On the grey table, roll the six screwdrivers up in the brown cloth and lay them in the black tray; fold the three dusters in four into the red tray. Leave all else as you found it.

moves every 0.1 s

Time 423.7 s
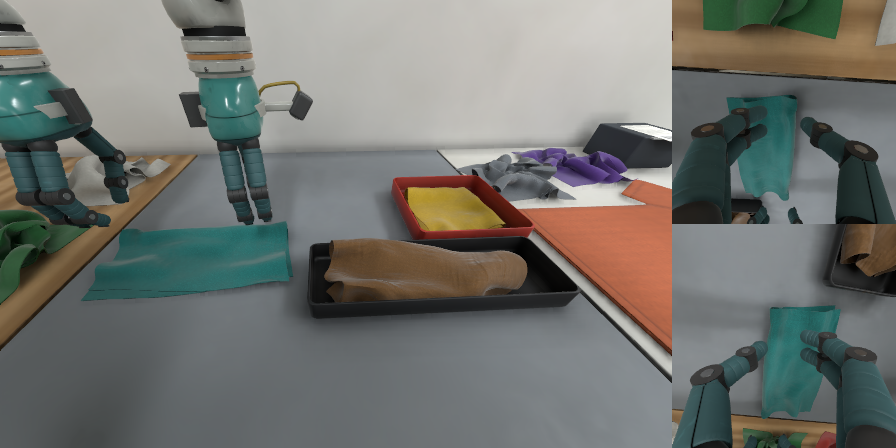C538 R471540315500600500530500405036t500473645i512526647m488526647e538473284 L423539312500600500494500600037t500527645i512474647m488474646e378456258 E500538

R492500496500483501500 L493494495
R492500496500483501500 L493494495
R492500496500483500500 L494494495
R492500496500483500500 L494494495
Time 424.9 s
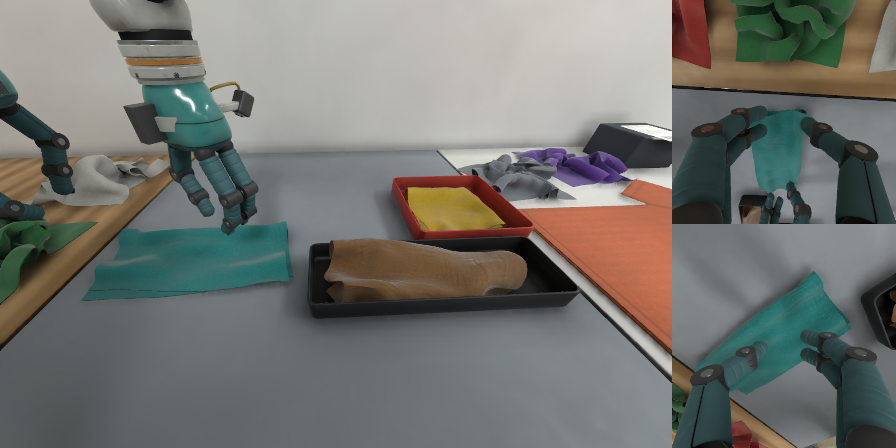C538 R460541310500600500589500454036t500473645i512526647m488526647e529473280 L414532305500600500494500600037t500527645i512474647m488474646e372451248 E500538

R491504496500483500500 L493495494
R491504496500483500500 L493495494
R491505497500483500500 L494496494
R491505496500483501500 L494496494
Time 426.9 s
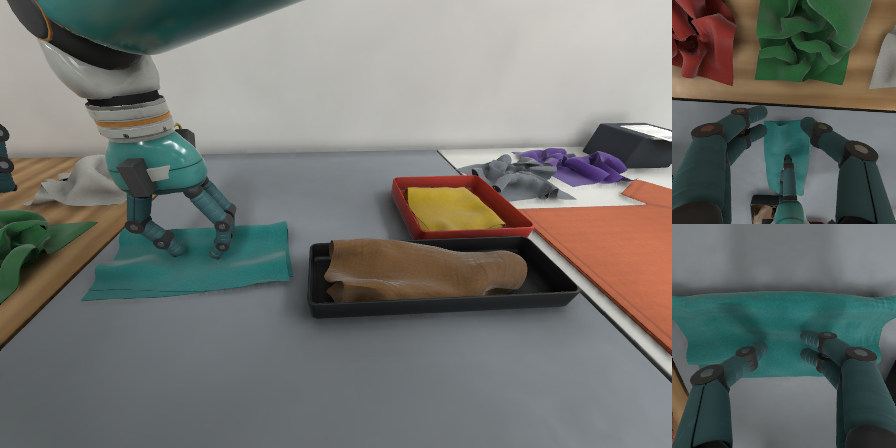C538 R451552306500600500599500514036t500473645i512526647m488526647e517478273 L407527299500600500494500600037t500527645i512474647m488474646e368447239 E500538

R499505500
R499505500
R498505500
hold
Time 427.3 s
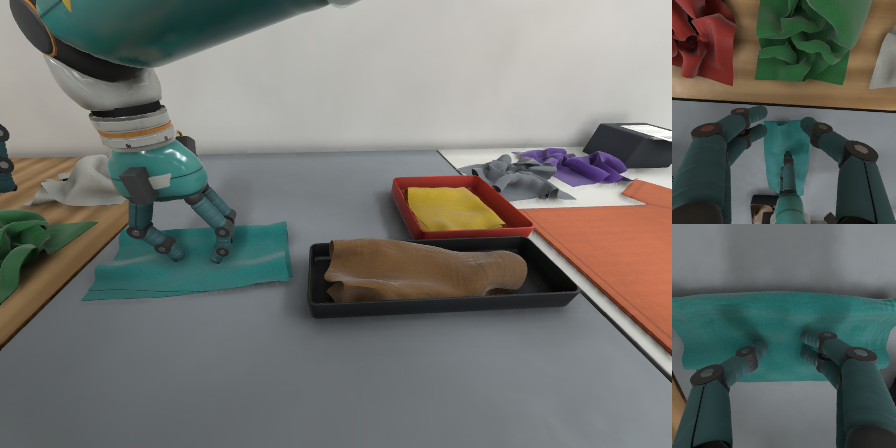C538 R451554306500600500599500514036t500473645i512526646m488526647e515479272 L407527299500600500494500600037t500527645i512474647m488474646e368447239 E500538

R500501500
hold
hold
Rt500505500i500495500m500495500
hold
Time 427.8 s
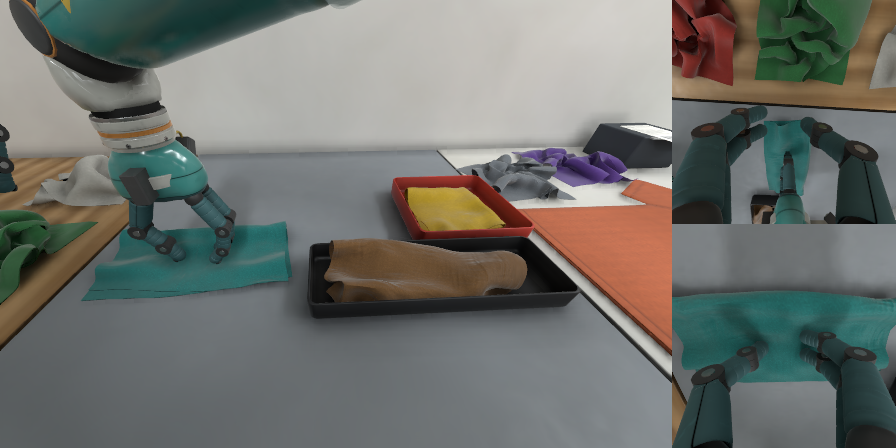C538 R451554306500600500599500514032t500475645i512524646m488524647e515479272 L407527299500600500494500600037t500527645i512474647m488474646e368447239 E500538

Rt500505500m500495500
Rt500505500i500496500m500495500
Rt500505500i500496500m500495500
Rt500505500i500496500m500495500
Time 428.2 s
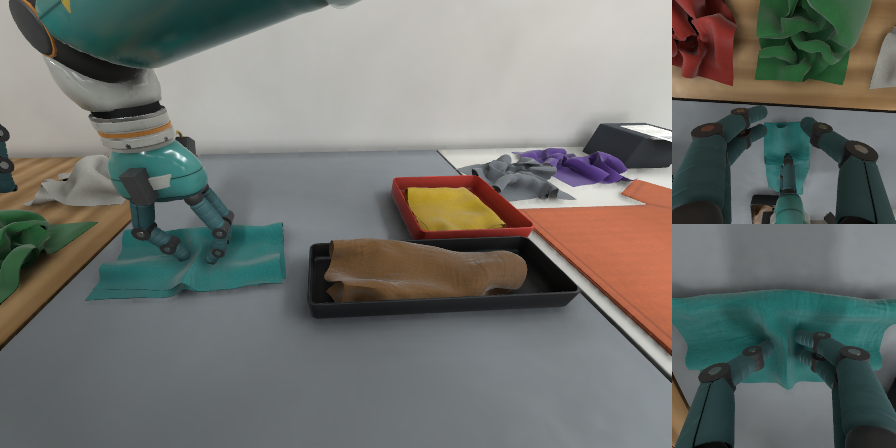C538 R451554306500600500599500514021t500481645i512519646m488519647e515479272 L407527299500600500494500600037t500527645i512474647m488474646e368447239 E500538

Rt500505500i500496500m500495500
Rt500505500i500496500m500495500
Rt500505500i500496500m500495500
Rt500505500i500496500m500495500
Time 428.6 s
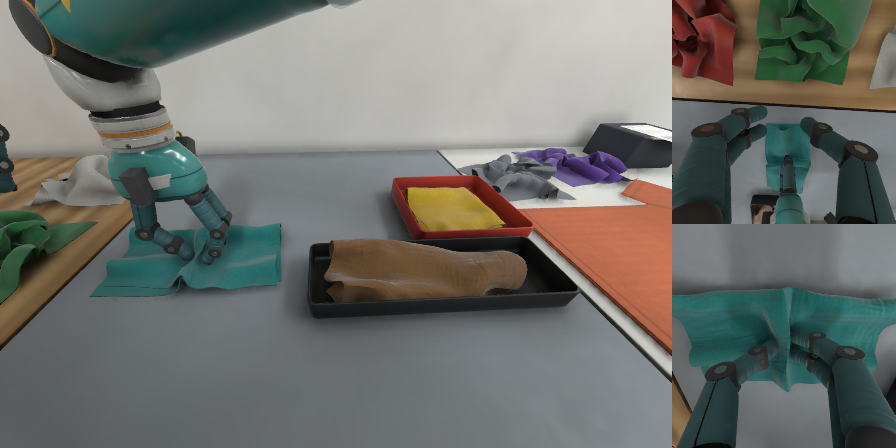C538 R451554306500600500599500514011t500486646i512515646m488514647e515479272 L407527299500600500494500600037t500527645i512474647m488474646e368447239 E500538

Rt500505500i500496500m500495500
Rt500505500i500495500m500494500
Rt500505500i500495500m500494500
Rt500506500i500495500m500494500
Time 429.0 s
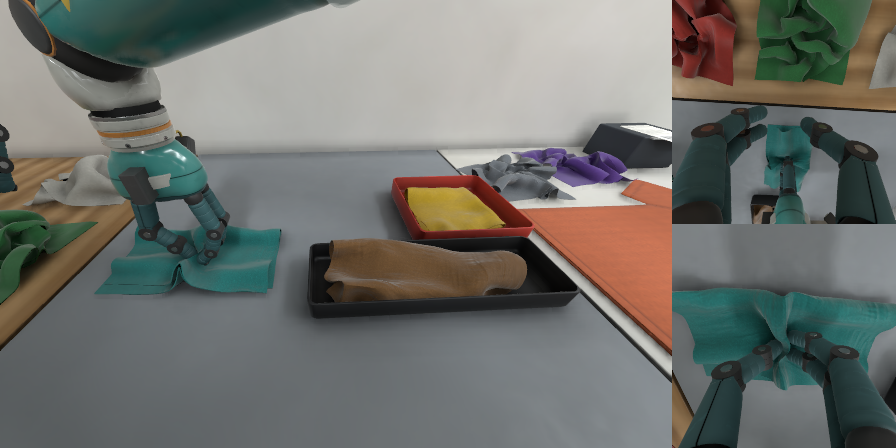C538 R451554306500600500599500514004t500490646i512512647m488510647e515479272 L407527299500600500494500600037t500527645i512474647m488474646e368447239 E500538

Rt500502499i500494499m500494499
Ri500493499m500493499
Ri500493499m500493499
Ri500493499m500493499
Ri500495499m500499499
Rt500509496i500494497m500494497
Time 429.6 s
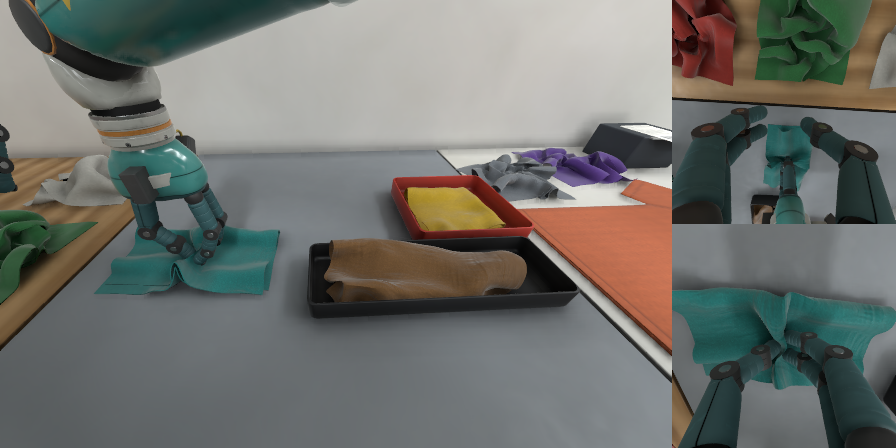C538 R451554306500600500599500514002t500488647i512508648m488505647e515479272 L407527299500600500494500600037t500527645i512474647m488474646e368447239 E500538

Rt500515494i500490495m500490495
Rt500519491i500486493m500486493
Rm500487494
Rt500517492
Ri500487494
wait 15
R500499500
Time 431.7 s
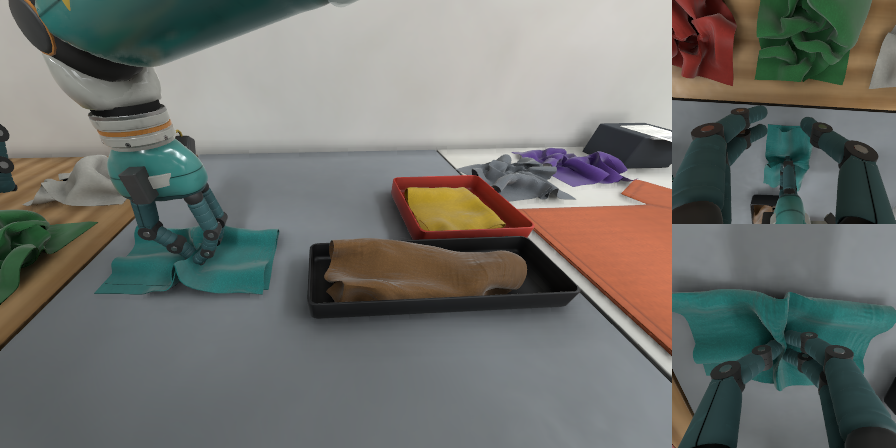C538 R451554306500600500599500514000t500490646i512508647m488505647e515479272 L407527299500600500494500600037t500527645i512474647m488474646e368447239 E500538

R500495500
R500491500
R500488500
R500487500
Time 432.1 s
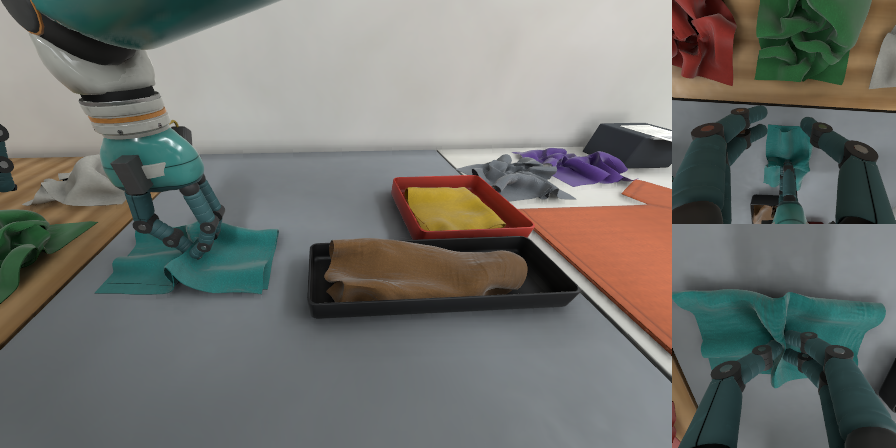C538 R451550306500600500599500514000t500490646i512508647m488505647e516477273 L407527299500600500494500600037t500527645i512474647m488474646e368447239 E500538

R501487500 L500500500
R501487500
R501487501
R501488501
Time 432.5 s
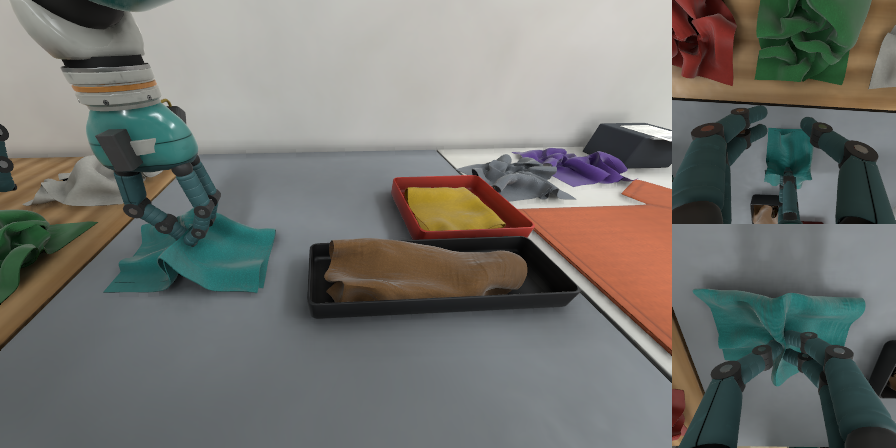C538 R451545306500600500599500514000t500490646i512508647m488505647e518474275 L407527299500600500494500600037t500527645i512474647m488474646e368447239 E500538

R502488501
R502487501
R501487501
R501488501500501500500
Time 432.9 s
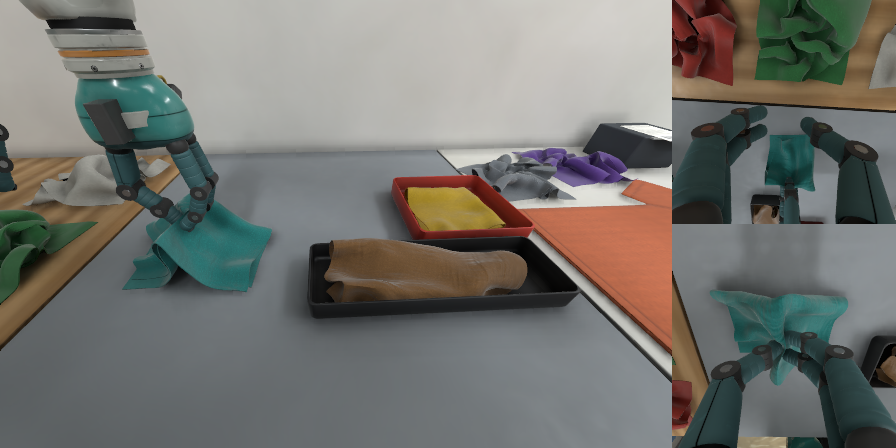C538 R451539307500600500599500514000t500490646i512508647m488505647e519471276 L407527299500600500494500600037t500527645i512474647m488474646e368447239 E500538

R502487501
R502487501
R502487501
R502488501500501500500
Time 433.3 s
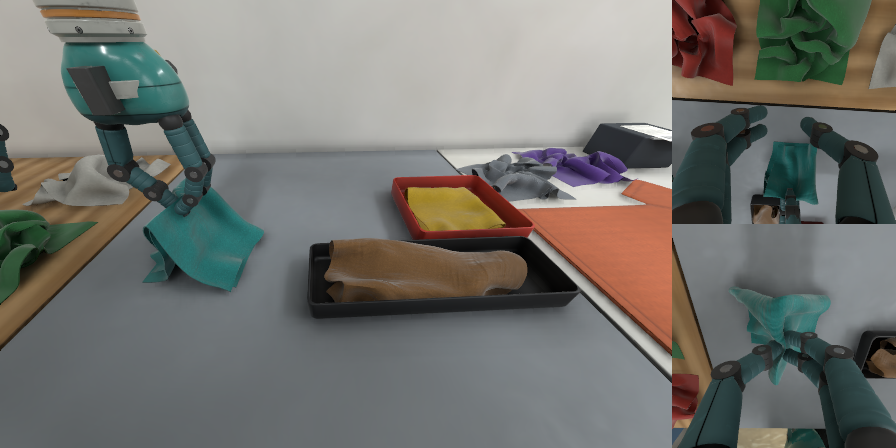C538 R452533307500600500599500513000t500490646i512508647m488505647e521468278 L407527299500600500494500600037t500527645i512474647m488474646e368447239 E500538

R502487502
R503487502
R503488501
R504489502499501500500
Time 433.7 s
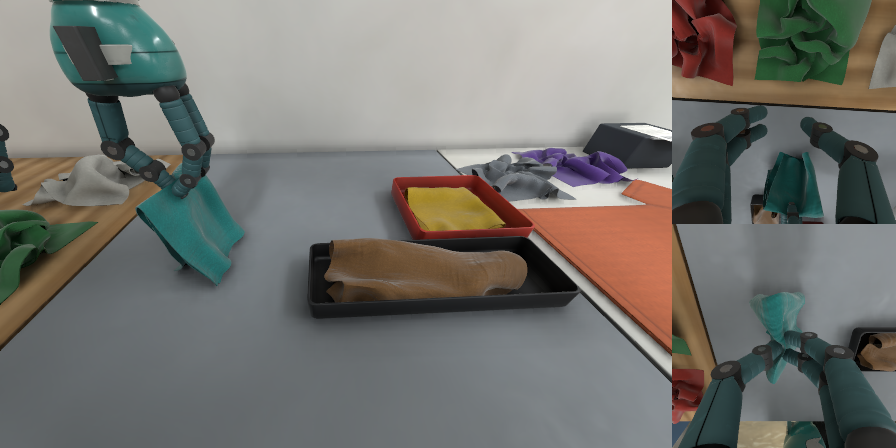C538 R453528308500600500599500512000t500490646i512508647m488505647e522464279 L407527299500600500494500600037t500527645i512474647m488474646e368447239 E500538

R504488503
R505488503
R505489503
R505489503
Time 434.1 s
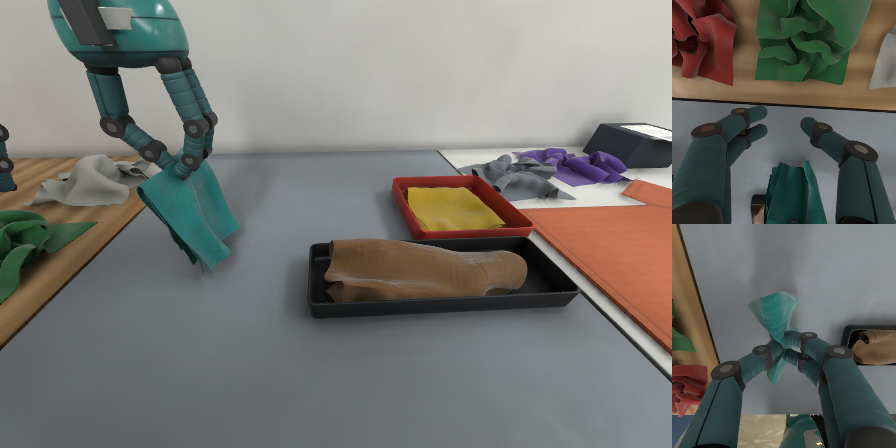C538 R455523309500600500599500511000t500490646i512508647m488505647e524462280 L407527299500600500494500600037t500527645i512474647m488474646e368447239 E500538

R505488503500501500500
R504490502
R503493502
R502495502
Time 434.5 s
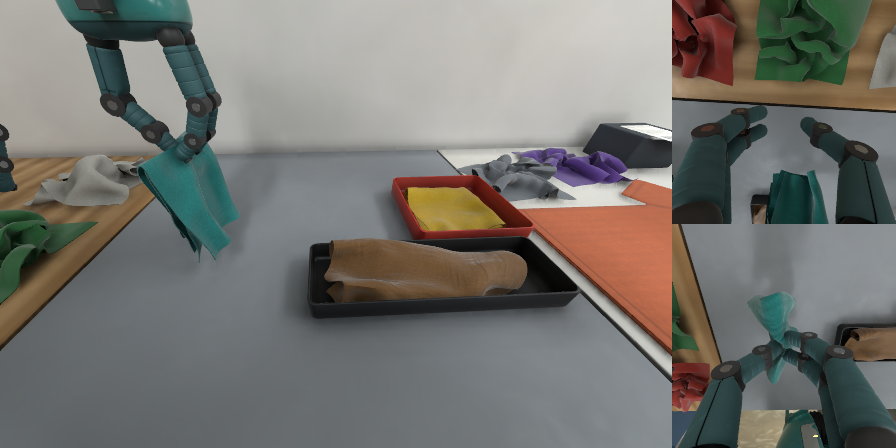C538 R457518310500600500600500510000t500490646i512508647m488505647e526459280 L407527299500600500494500600037t500527645i512474647m488474646e368447239 E500538

R501496501
hold
hold
hold
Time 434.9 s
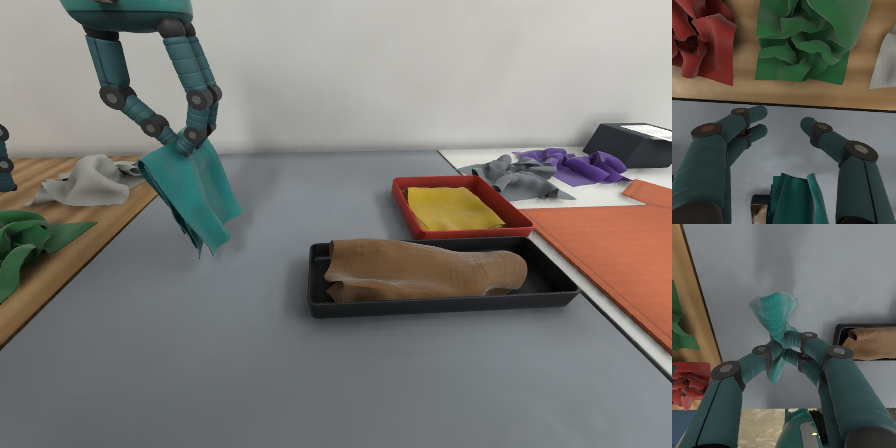C538 R458517310500600500599500510000t500490646i512508647m488505647e526459280 L407527299500600500494500600037t500527645i512474647m488474646e368447239 E500538

hold
R500500500
hold
hold
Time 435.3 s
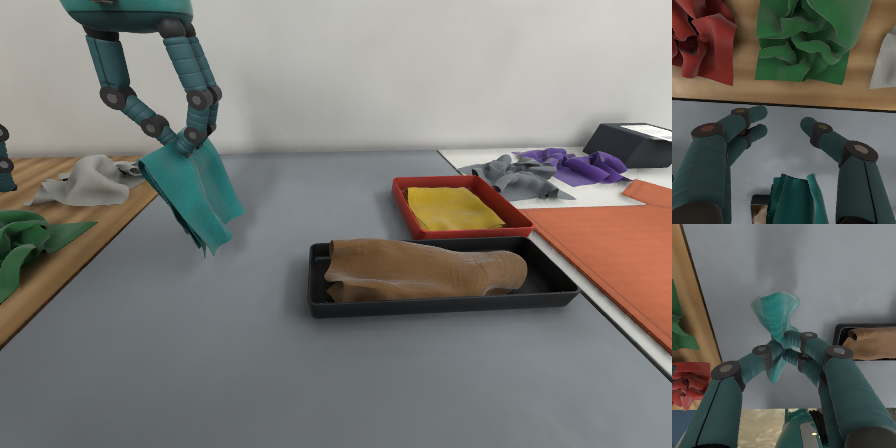C538 R458517310500600500599500510000t500490646i512508647m488505647e526459280 L407527299500600500494500600037t500527645i512474647m488474646e368447239 E500538

hold
hold
hold
hold
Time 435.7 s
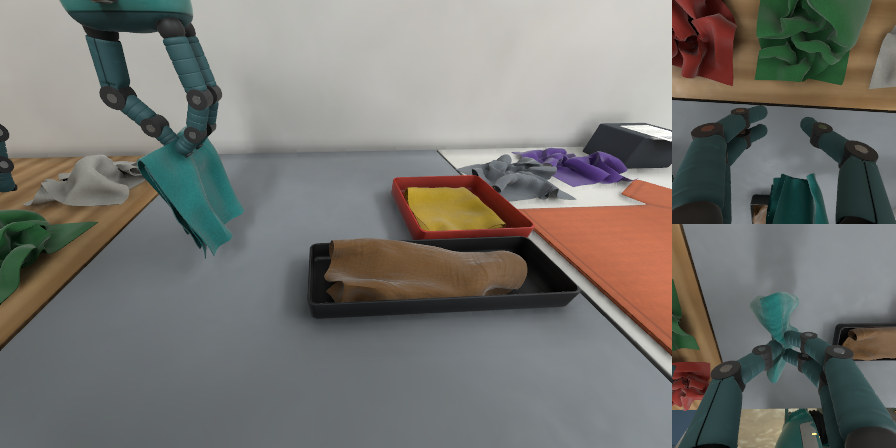C538 R458517310500600500599500510000t500490646i512508647m488505647e526459280 L407527299500600500494500600037t500527645i512474647m488474646e368447239 E500538

hold
hold
hold
hold
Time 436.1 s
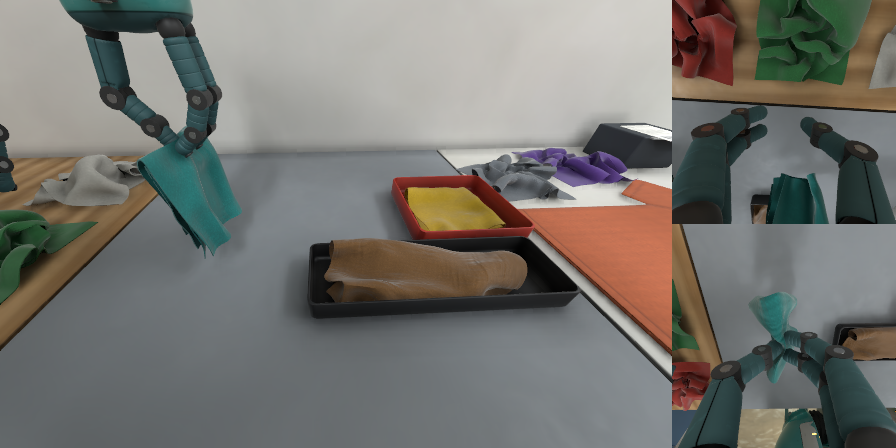C538 R458517310500600500599500510000t500490646i512508647m488505647e526459280 L407527299500600500494500600037t500527645i512474647m488474646e368447239 E500538

hold
hold
hold
hold
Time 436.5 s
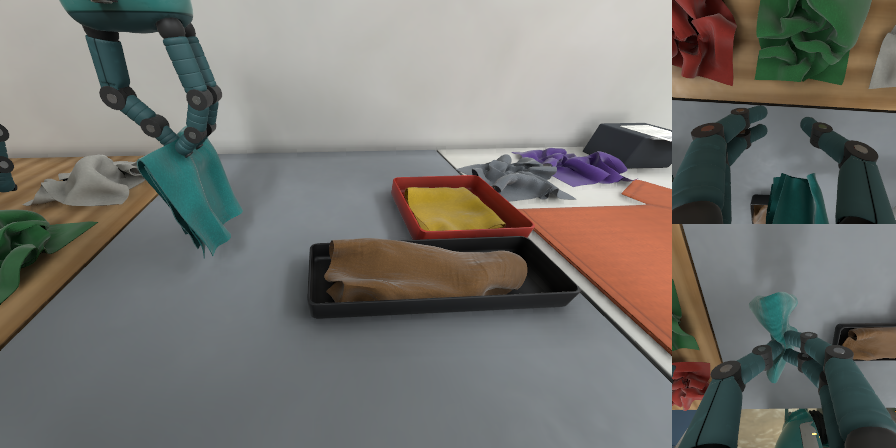C538 R458517310500600500599500510000t500490646i512508647m488505647e526459280 L407527299500600500494500600037t500527645i512474647m488474646e368447239 E500538

hold
hold
hold
hold
R505499503
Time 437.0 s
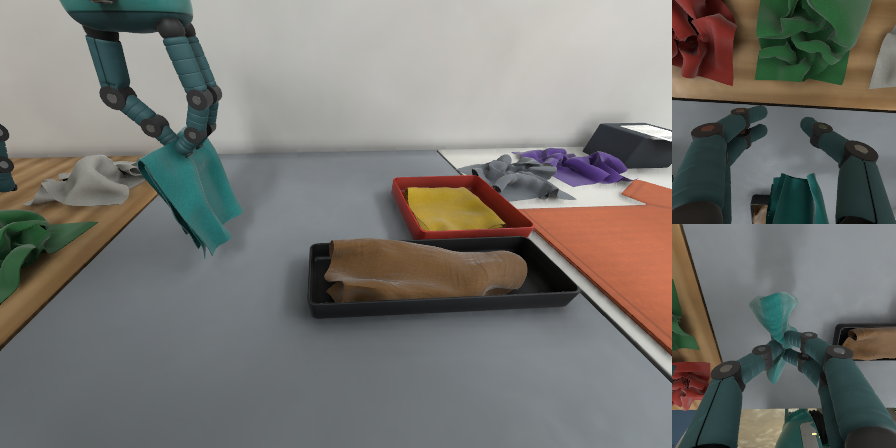C538 R458517310500600500599500510000t500490646i512508647m488505647e526459280 L407527299500600500494500600037t500527645i512474647m488474646e368447239 E500538

R510499507500501501500
R516498511500501502500
R520497514e520503506
R521496515500500502500
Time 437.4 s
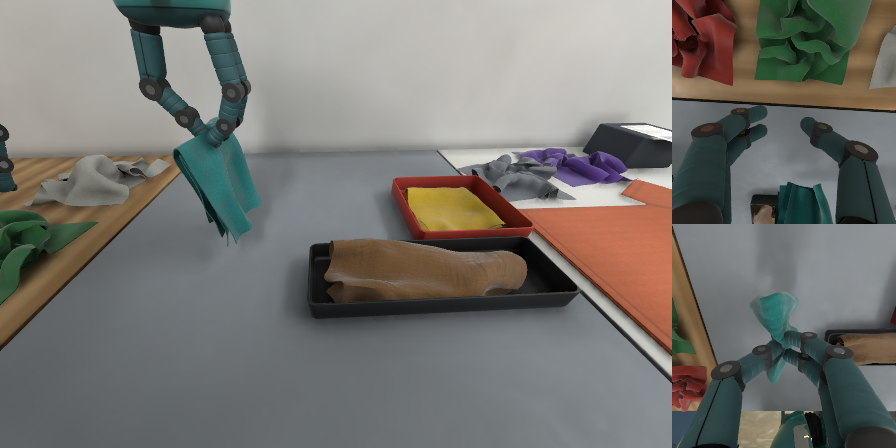C538 R464516315498600500600502509000t500490646i512508647m488505647e533459283 L407527299500600500494500600037t500527645i512474647m488474646e368447239 E500538

R521497514500501502500
R522498514500501502500
R522498513
R523498512499500502500
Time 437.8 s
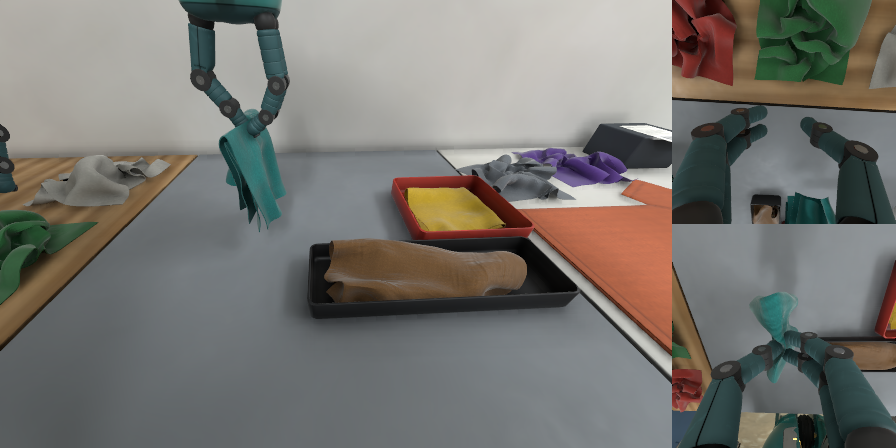C538 R473515321495600500600505508000t500490646i512508647m488505647e542460285 L407527299500600500494500600037t500527645i512474647m488474646e368447239 E500538

R524498511500501504500
R524499509500501504500
R525500508499501504500
R525500507499501504500
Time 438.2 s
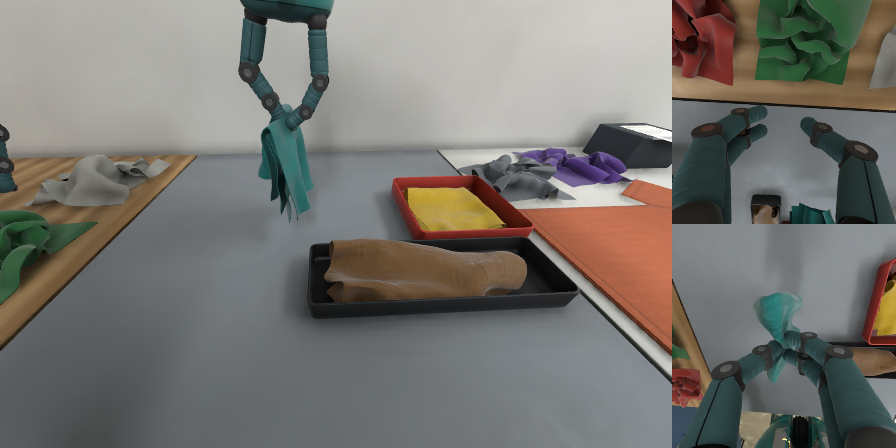C538 R485515326489599499599511507000t500490646i512508647m488505647e554461287 L407527299500600500494500600037t500527645i512474647m488474646e368447239 E500538

R525501507500501504500
R525501506500500504500
R525502505499500504500
R526503504499500503500
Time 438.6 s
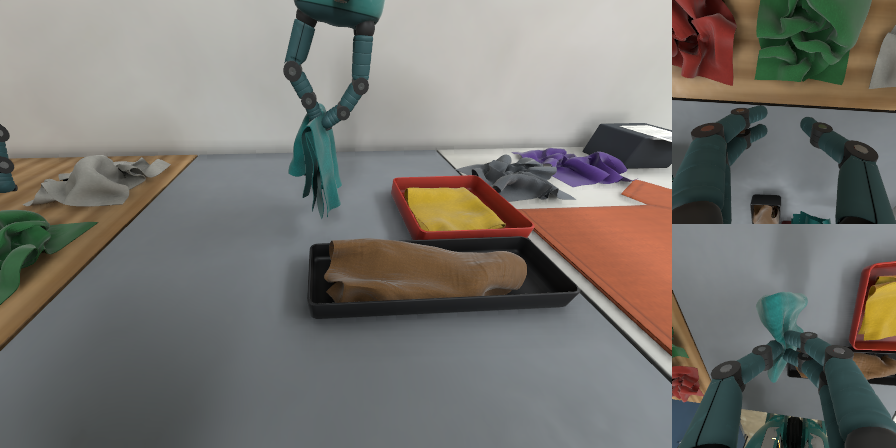C538 R496515328483599498598517506000t500490646i512508647m488505647e566463287 L407527299500600500494500600037t500527645i512474647m488474646e368447239 E500538

R526503503500500503500
R525503502500500503500
R525504502500500503500
R522503501500500503500
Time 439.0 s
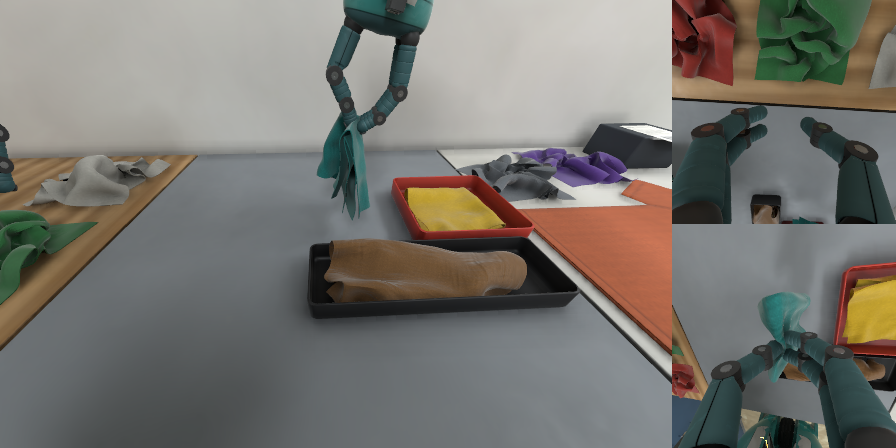C538 R505517329479598499598521506000t500490646i512508647m488505647e577465284 L407527299500600500494500600037t500527645i512474647m488474646e368447239 E500538

R517503501499500503500
R512502501
R508501501500500501500
R504500500
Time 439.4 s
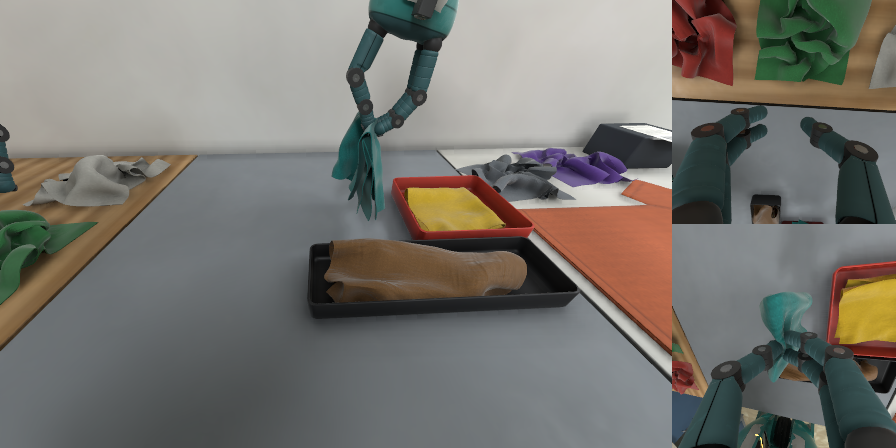C538 R511518330476597498597524506000t500490646i512508647m488505647e583466283 L407527299500600500494500600037t500527645i512474647m488474646e368447239 E500538

hold
hold
hold
hold
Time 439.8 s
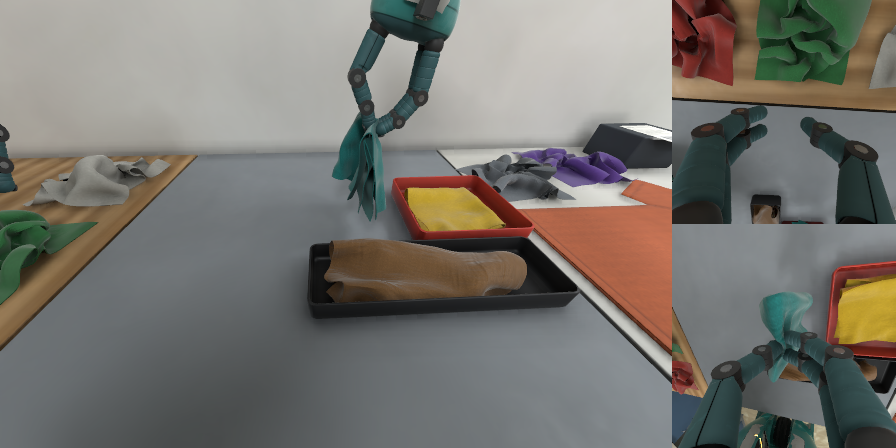C538 R512518329476597498597524506000t500490646i512508647m488505647e584466283 L407527299500600500494500600037t500527645i512474647m488474646e368447239 E500538

hold
hold
hold
hold
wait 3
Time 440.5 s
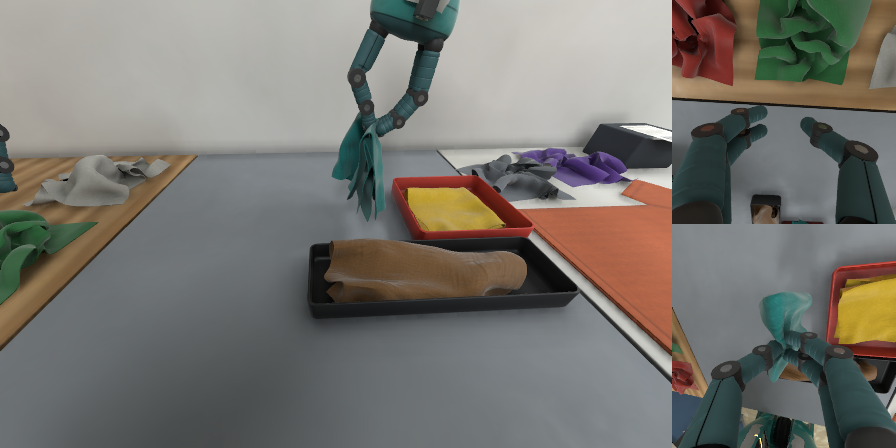C538 R512518329476597498597524506000t500490646i512508647m488505647e584466283 L407527299500600500494500600037t500527645i512474647m488474646e368447239 E500538

R502502501
R505504501
R508507500500500501500
R509509500
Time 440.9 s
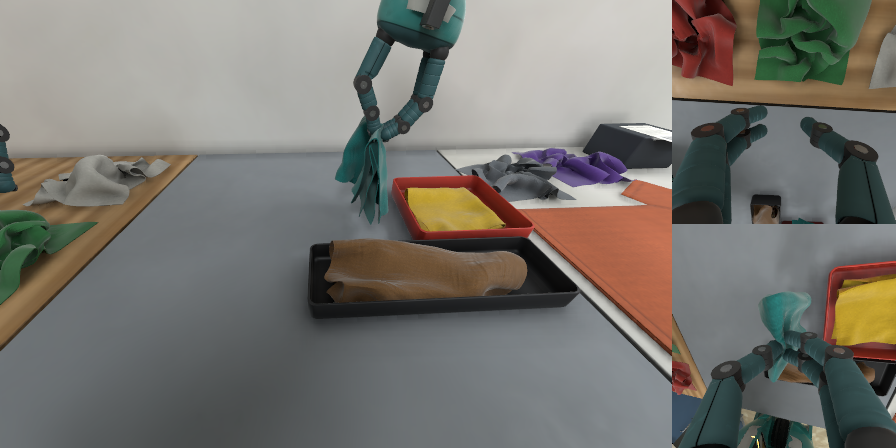C538 R514520329475597498597525506000t500490646i512508647m488505647e585467282 L407527299500600500494500600037t500527645i512474647m488474646e368447239 E500538

R510509501500500502500
R511507501
R512507500500500502500
R512507500500500502500
